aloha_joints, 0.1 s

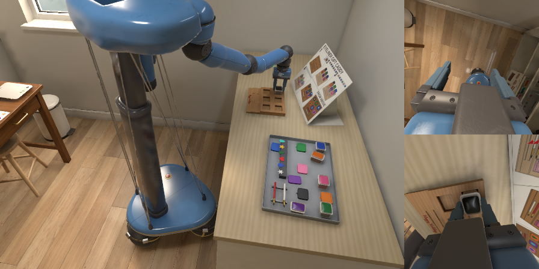R joints -2 52 37 0 -88 -38, 703 -199 896, 0 0 -100, 64 -77 0, 42. L joints 60 -6 137 0 -114 -16, 245 497 962, 14 25 -96, 70 -71 -8, 94. Torso joints 697. Base. Camera -569 -1019 1840, 48 57 -67, 76 -65 -1
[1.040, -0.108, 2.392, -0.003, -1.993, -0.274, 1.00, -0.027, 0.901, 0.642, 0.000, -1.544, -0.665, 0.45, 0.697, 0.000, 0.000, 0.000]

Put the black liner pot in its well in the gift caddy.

[1.039, -0.107, 2.390, -0.003, -1.993, -0.274, 1.00, -0.029, 0.914, 0.597, -0.001, -1.512, -0.663, 0.55, 0.697, 0.000, 0.000, 0.000]
